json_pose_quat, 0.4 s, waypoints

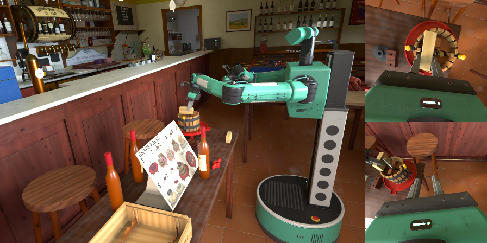R 628 -101 283, 79 21 -58, 25 -97 0, 33. L 741 187 210, 32 -1 -95, -1 -100 1, 27. Base. Camera 247 1578 665, 34 -87 -35, -94 -35 -6
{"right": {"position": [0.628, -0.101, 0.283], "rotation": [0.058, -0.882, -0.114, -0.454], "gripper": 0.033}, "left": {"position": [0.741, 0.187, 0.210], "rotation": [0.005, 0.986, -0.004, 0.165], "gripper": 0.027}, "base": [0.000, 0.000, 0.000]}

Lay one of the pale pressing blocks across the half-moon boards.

{"right": {"position": [0.628, -0.101, 0.282]}, "left": {"position": [0.741, 0.181, 0.202], "gripper": 0.000}}
